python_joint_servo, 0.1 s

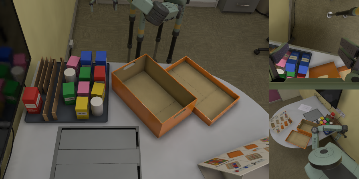R joints 36 114 67 102 61 105 33, 200 -429 247, 0 0 -100, 0 100 0, 120. Torso joints 554. Base. Camera 1426 -659 1098, -58 22 -79, 28 96 6
arm.servo_j([0.625, 1.986, 1.170, 1.781, 1.063, 1.839, 0.581])
arm.gripper.move(0.120)
torso.move(0.554)
base.move(0.000, 0.000, 0.000)

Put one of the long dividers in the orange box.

base.move(-0.002, -0.034, 0.010)
